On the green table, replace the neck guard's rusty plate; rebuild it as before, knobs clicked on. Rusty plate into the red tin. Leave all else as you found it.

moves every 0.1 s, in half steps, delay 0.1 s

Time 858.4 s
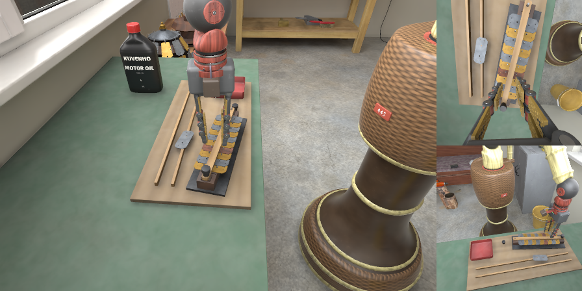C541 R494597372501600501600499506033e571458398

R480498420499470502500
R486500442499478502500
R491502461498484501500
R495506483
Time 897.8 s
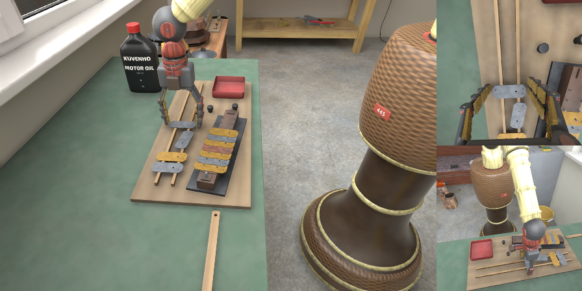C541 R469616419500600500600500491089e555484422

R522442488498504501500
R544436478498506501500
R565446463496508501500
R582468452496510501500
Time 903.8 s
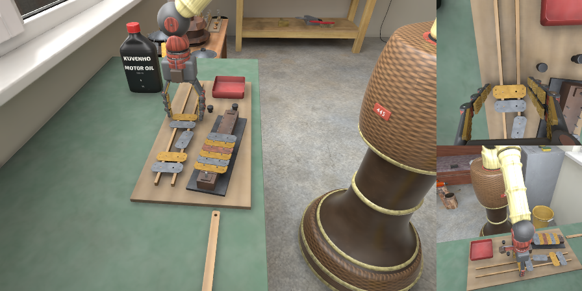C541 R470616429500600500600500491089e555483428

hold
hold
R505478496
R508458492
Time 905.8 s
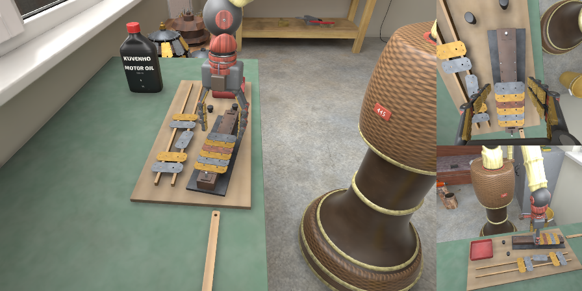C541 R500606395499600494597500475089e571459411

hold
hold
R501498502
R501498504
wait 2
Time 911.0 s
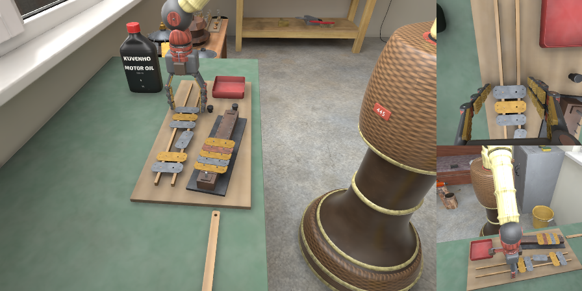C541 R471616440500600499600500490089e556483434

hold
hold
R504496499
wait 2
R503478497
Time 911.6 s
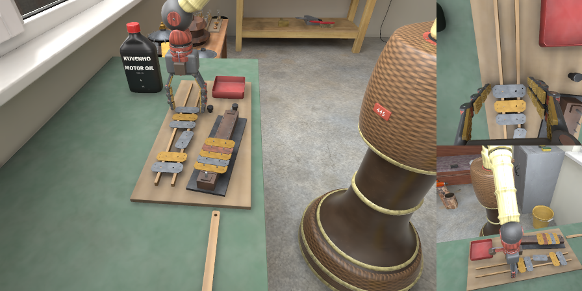C541 R471616440500600499600500490089e556483433

R508458490
R517436470501502502500
R531436446498504501500
R543452422498506501500
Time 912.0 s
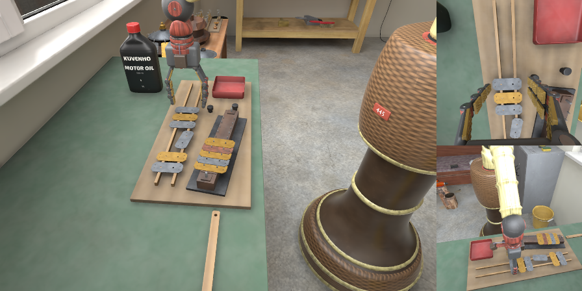C541 R473608436499600499599501490089e558477432

R553478405498508499500
R557494397496508499500
R557496397496508499500
R557496397496510499500
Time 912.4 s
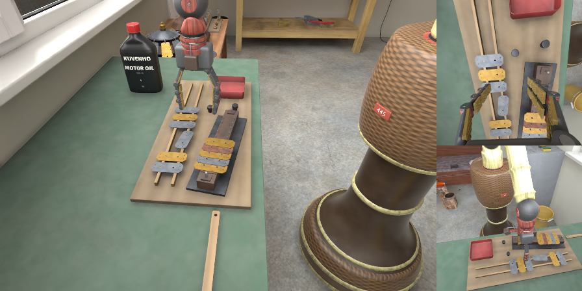C541 R483604417499600497599501484089e563466423

R557496399496510499500
R553496407496508501500
R547496416496506501500
R534500437496504499500
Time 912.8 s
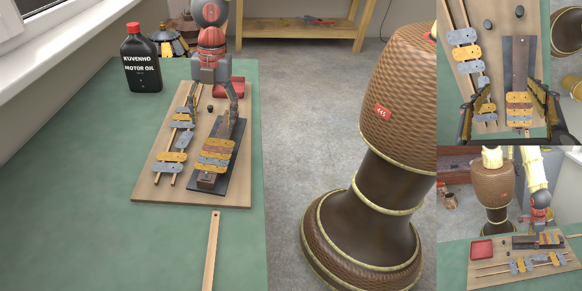C541 R494604398498600496598501478089e569460413

R524504458498504499500
R513512480498502499500
R507514494
Re481514497
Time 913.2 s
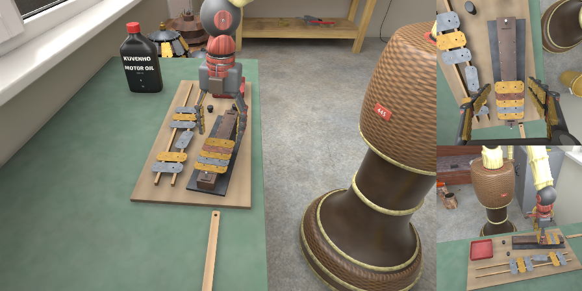C541 R499605389498600494597500476089e571459408

hold
R501496502
hold
hold
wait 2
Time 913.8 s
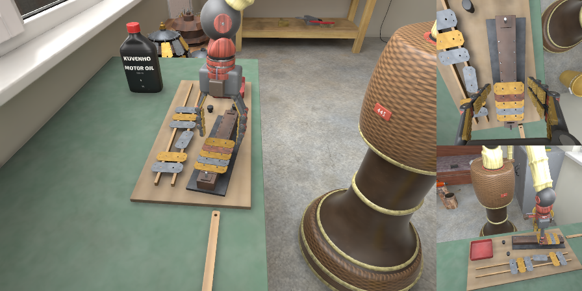C541 R499607389498600494597500476089e570460408

R499496504
hold
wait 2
R502508501
R501516504
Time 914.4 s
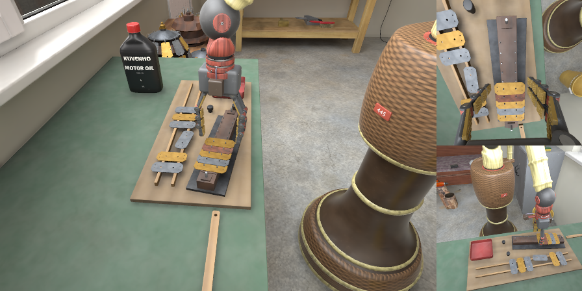C541 R498606390498600494597500476089e570460408

R503518503
R501510502
R502504501
hold
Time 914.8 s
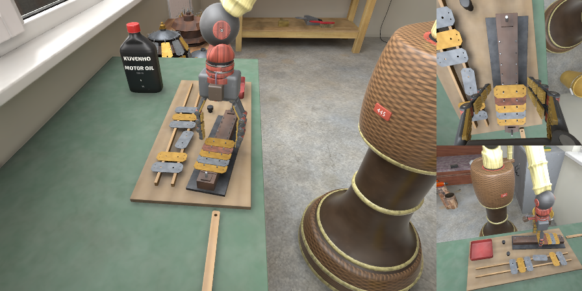C541 R498610390499600494597500476089e568462408

hold
R502496501500500500486
hold
hold
hold
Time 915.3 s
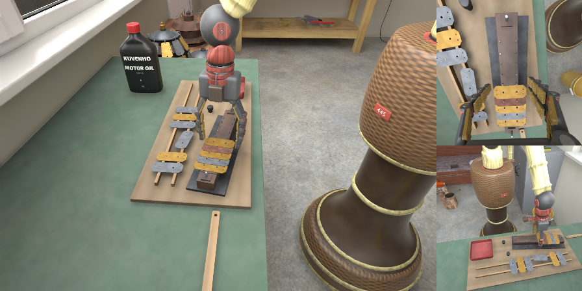C541 R498610390498600494597500476089e568462408

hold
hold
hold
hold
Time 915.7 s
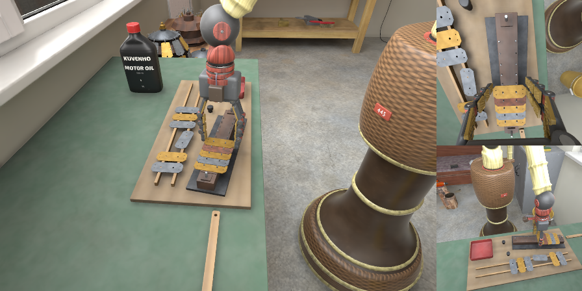C541 R498610390499600494597500476079e568462408

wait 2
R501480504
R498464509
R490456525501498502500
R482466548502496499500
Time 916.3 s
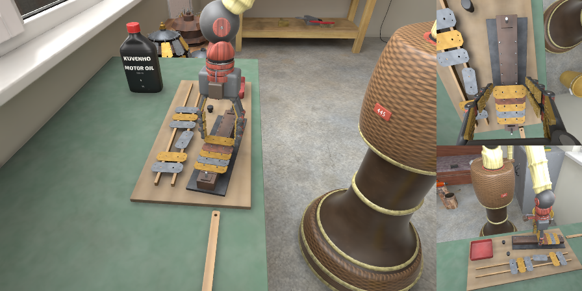C541 R498607390498600494597500476080e569460408

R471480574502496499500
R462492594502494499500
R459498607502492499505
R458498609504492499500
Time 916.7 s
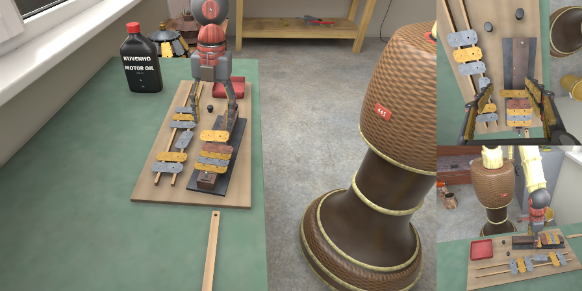C541 R492603404499600495598500479076e568460416

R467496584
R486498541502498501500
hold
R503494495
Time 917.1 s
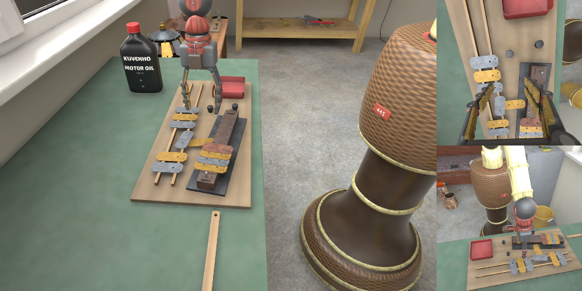C541 R485603420500600496599499483075e565464424

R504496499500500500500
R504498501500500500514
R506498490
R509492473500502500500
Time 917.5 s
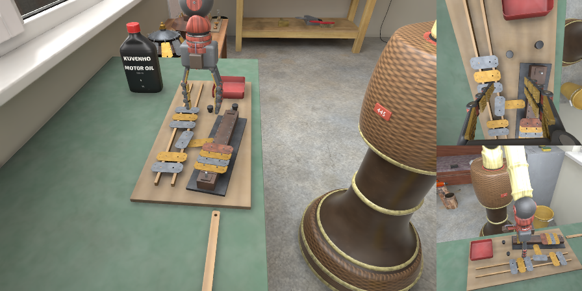C541 R486603420499600496599500483075e565464424

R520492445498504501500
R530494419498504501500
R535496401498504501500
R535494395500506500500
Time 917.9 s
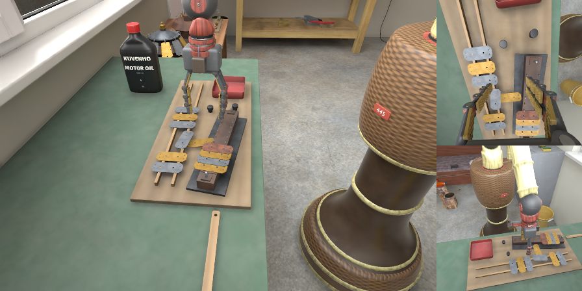C541 R489603411499600495598500481087e566461419

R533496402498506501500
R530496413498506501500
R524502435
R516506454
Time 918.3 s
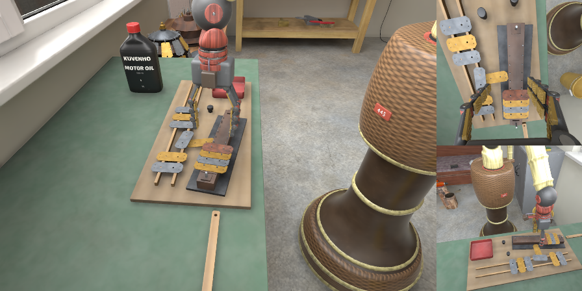C541 R495603391498600495597500477089e570459408

R510512476
R504516493498502501500
R502512501
hold
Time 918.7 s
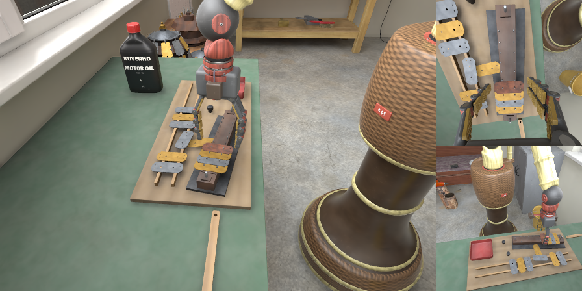C541 R498605384498600495597500476089e570460405

hold
hold
hold
R501506502
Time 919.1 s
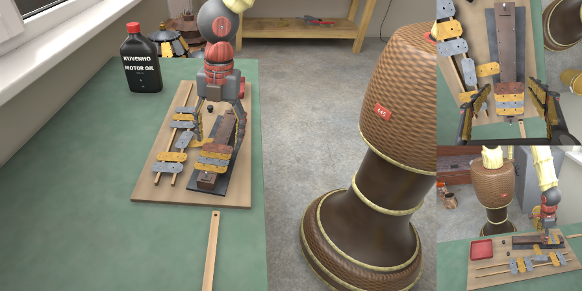C541 R498606384498600494597500476089e570461405

R499516502
R499518504
R499512502
hold
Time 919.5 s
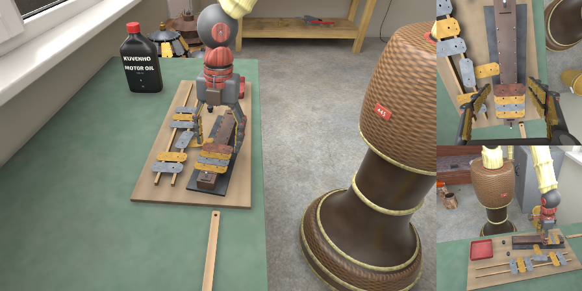C541 R497609384498600494597500476089e569463404

hold
hold
R502496501500500500486
hold
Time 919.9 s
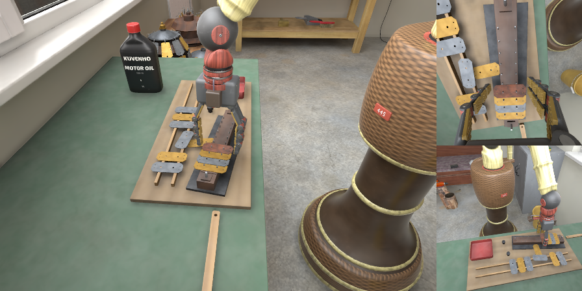C541 R497610384498600494597500476089e568463404

hold
hold
hold
hold
hold
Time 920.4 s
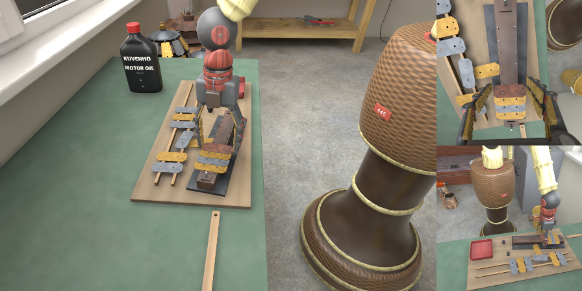C541 R497610384498600494597500476081e568463404

hold
hold
hold
R503480503
R502462508500498500500
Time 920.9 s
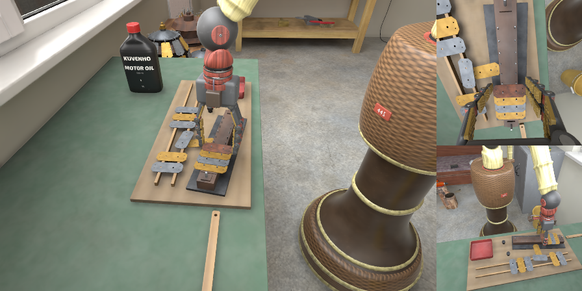C541 R497610384498600494597500476079e568463404

R504448522500492500500
R506450544500486500500
R510468574500478500500
R511486599502470499500
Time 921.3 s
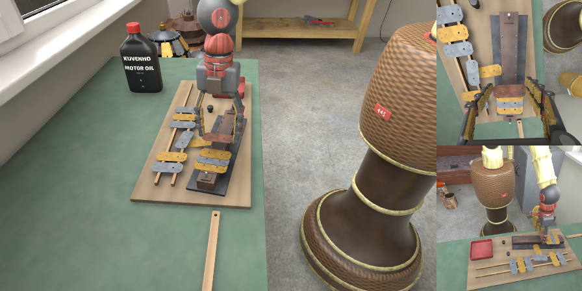C541 R498602388498600495598501481079e571457407

R512498611502466499500
R512496613502466501500
R514498612502466501500
R514496612504466501500
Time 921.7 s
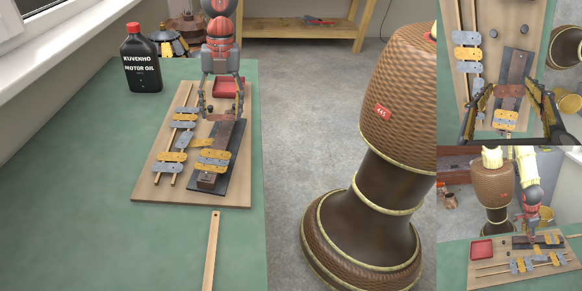C541 R499601409499600495600501503079e572455418

R514496612504464501500
R514496612504464501500
R514498612504464501500
R514498610504466499500
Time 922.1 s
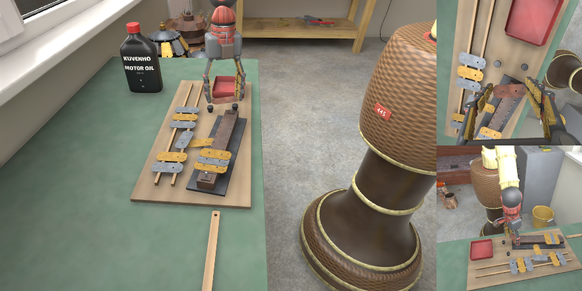C541 R501601432500600496596501528079e573454430

R514496610504466499500
R513496608504466501500
R514498604502466501500
R513502594502470501500
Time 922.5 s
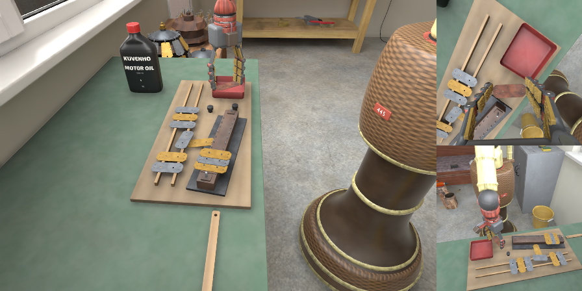C541 R503601455500600498586501550079e574454442

R511516576502476501500
R507528554504482501500
R506534529
R503524512502496501500
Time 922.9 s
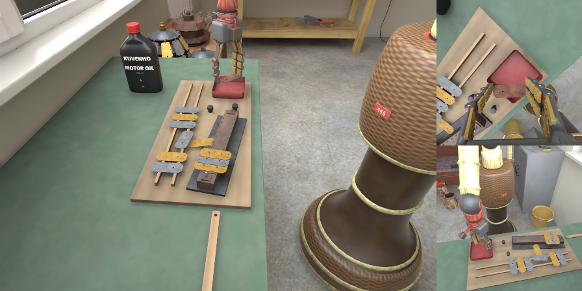C541 R505604471500600499576500565079e574458451

R502510501
hold
R504496499500500500500
hold
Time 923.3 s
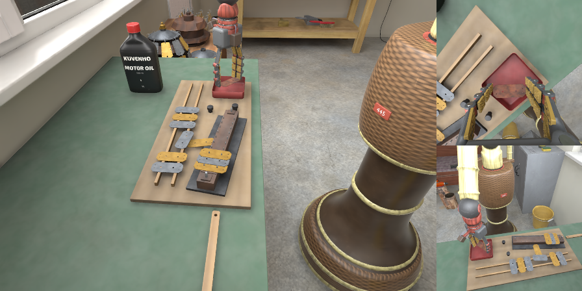C541 R505608473500600500575500567079e573460452

hold
hold
R501496498
R503494495
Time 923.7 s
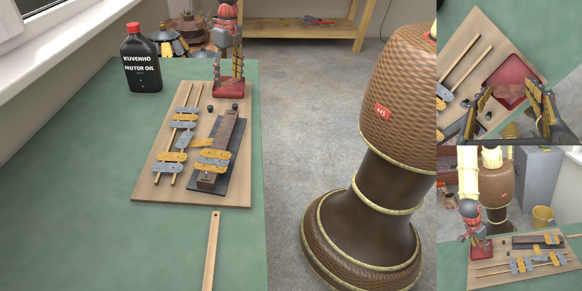C541 R505608473500600500575500567079e573460452

hold
R503496495
hold
hold
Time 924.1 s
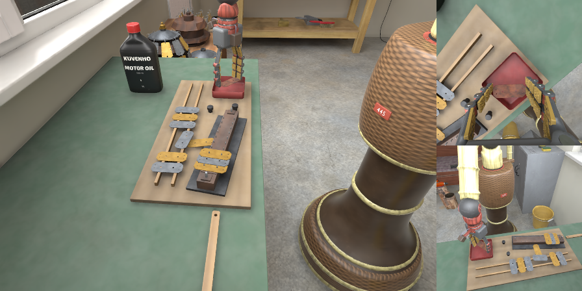C541 R505608472500600500575500567079e573460452

hold
R502506501
R503516503
R502530501
R502534499500500500510
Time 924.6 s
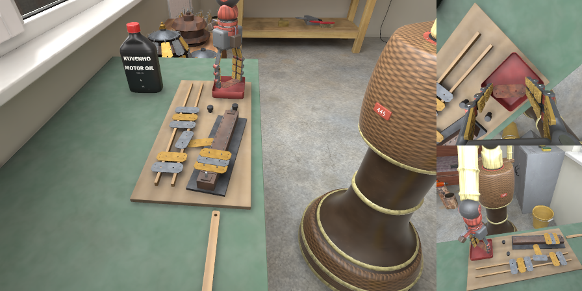C541 R505610473500600500575500567079e572462452

R504530499500500500506
R502516499
R504504499
hold
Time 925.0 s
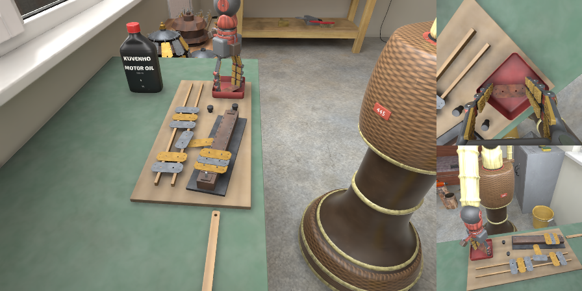C541 R505616473500600500575500567079e570466453

hold
hold
hold
hold
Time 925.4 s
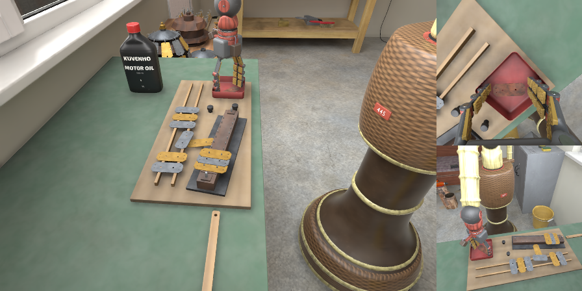C541 R505617473500600500575500567090e570466453

hold
hold
R501480498500500500460
R501464498500498500460
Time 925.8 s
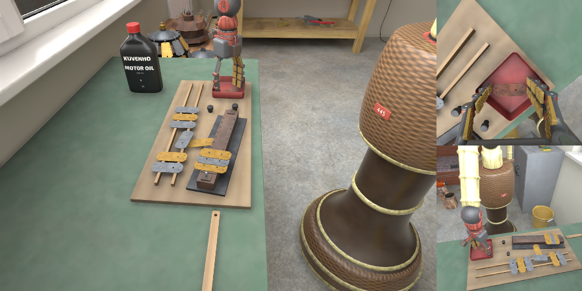C541 R505617473500600500575500567085e570466453

R499446498501498502460
R503444495
R495456481500496500500
R485478461499492498500
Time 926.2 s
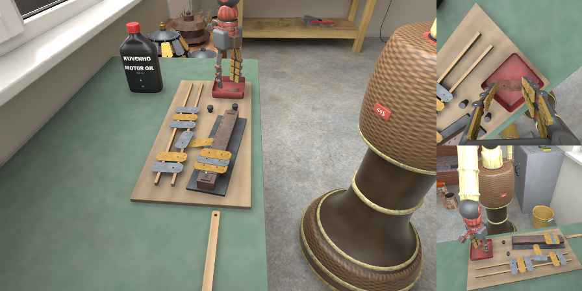C541 R505608472499600500574500567058e573460452

R472494435499486498500
R462498415500482500500
R459498403501480502500
R458496400501480502500
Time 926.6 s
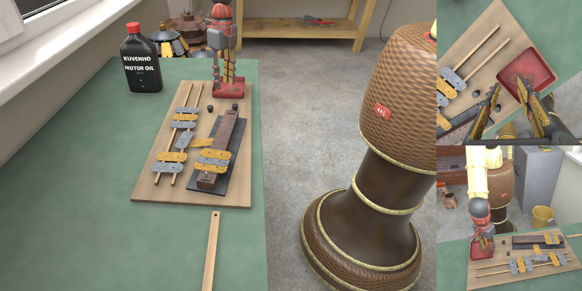C541 R500606461500600500568500573042e571460445

R460494401500480500500
R460496401498478501500
R456496402498478501500
R458496402498478501500
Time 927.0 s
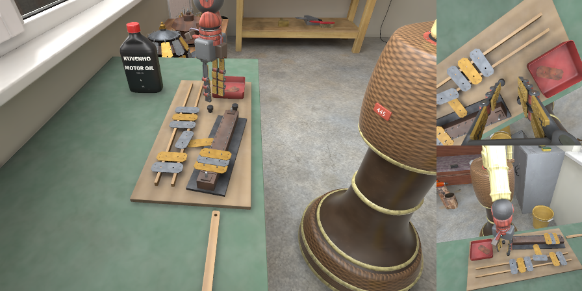C541 R491606441500600501556499583042e567463434

R458496400498478501500
R458496400499478502500
R458496402501480502500
R461498403500480500500
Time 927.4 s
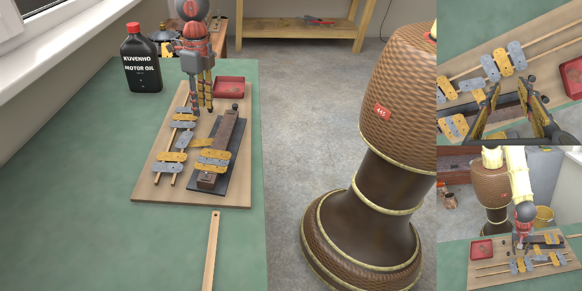C541 R482606420500600500543500590042e563468423

R461496413498482501500
R467498424499484502500
R477500446499488502500
R488504464498490501500
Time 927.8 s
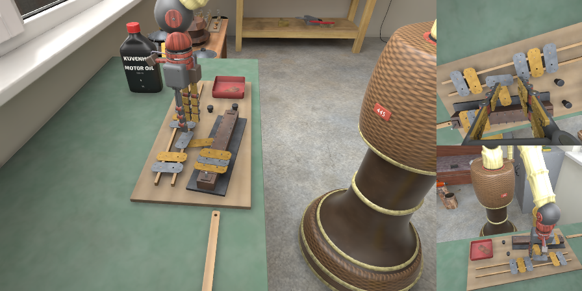C541 R475606402500600500531499595042e559474413

R495510483
R498512494
R501510502
hold
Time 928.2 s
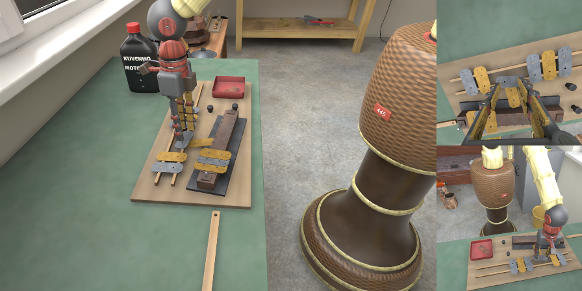C541 R473608397501600500527500596042e558478410

hold
hold
hold
hold
hold
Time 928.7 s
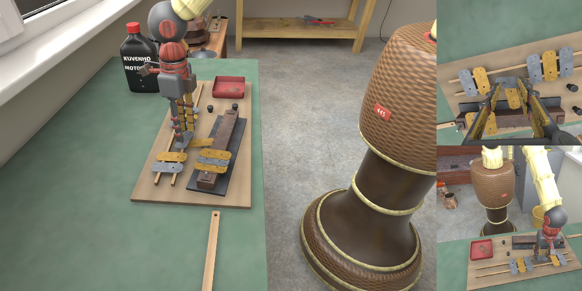C541 R472609397500600500527500596042e558478410

hold
hold
R505496503
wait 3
R501508504
R501520504
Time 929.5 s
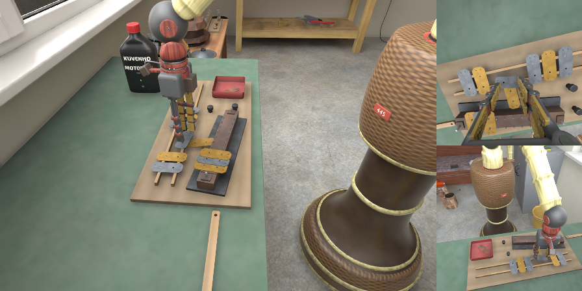C541 R473609398500600500527500596042e558478410

R503524503
R502516501501498502500
hold
hold
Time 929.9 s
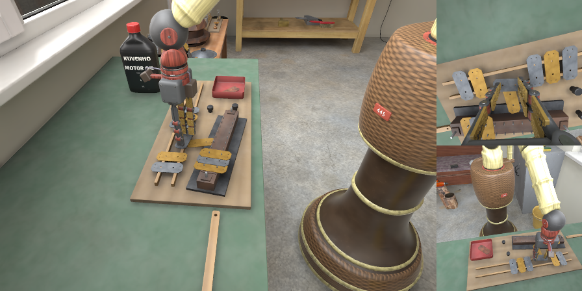C541 R472613398500600500527500596042e557481411

R504502501500506500500
R502502501500512500500
R500502500500520500500
R500502500500526500500
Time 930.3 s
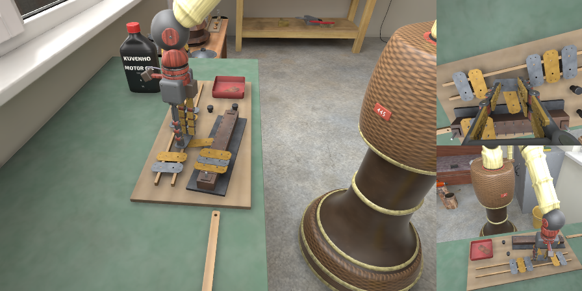C541 R473613398499600500530500596042e557481410

R500502500500532500500
R501502502500536500500
R499502502500536500500
R499502502500536500500
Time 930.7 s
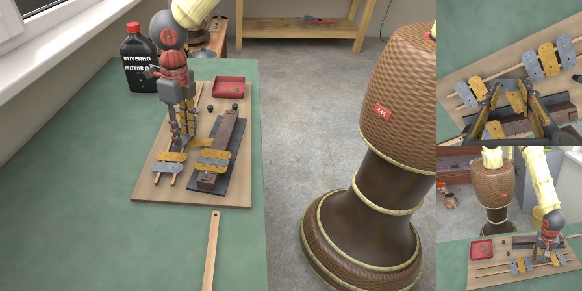C541 R472613398500600500549500587042e557481410

R499502502500536500500
R501502502500536500500
R501502502500536500500
R500502500500536500500
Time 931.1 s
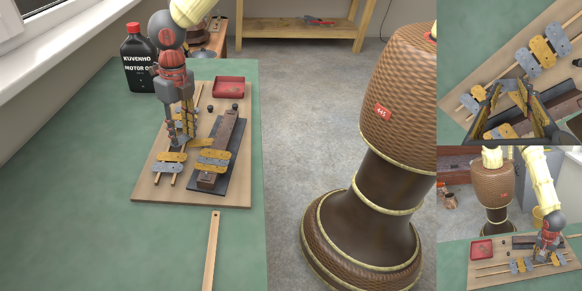C541 R471613398500600500568500573042e556482411

R500502500500536500500
R501502502500536500500
R501502502500536500500
R501502502500536500500
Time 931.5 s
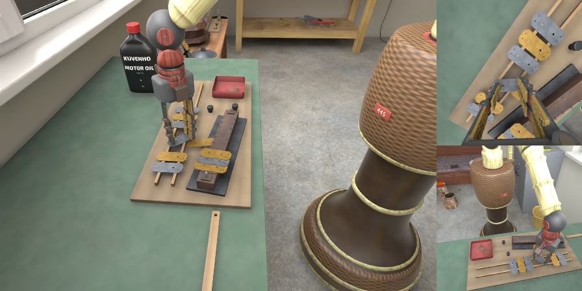C541 R470613398500600500584500554042e556483411

R500502500500534500500
R500502500500534500500
R500502500500536500500
R501502502500536500500
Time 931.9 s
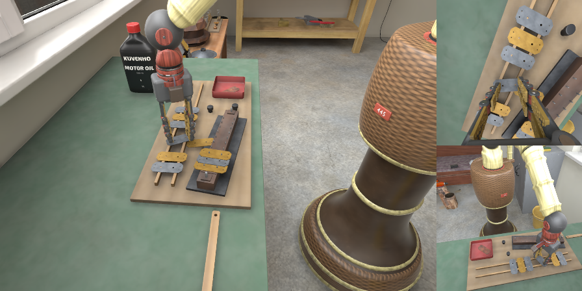C541 R469613398500600500595500530042e556484411

R499502502500536500500
R499502502500536500500
R498502501500534500500
R500502500500530500500
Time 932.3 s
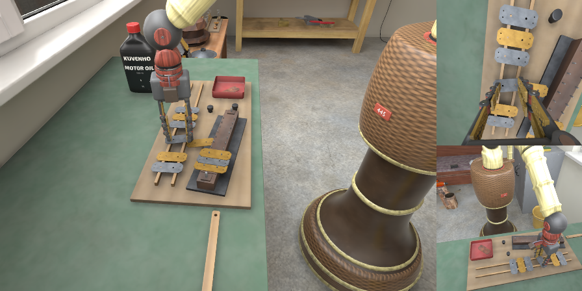C541 R469613398500600500600500508042e555484411

R502502501500522500500
R502502501500516500500
hold
hold
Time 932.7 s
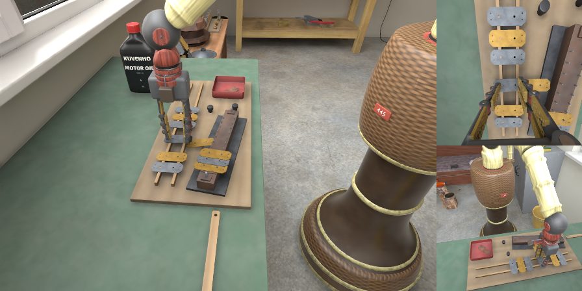C541 R468613399500600500600500492042e555485411

hold
R505488503500500500540
R505478505500500500540
R503474510500498500540
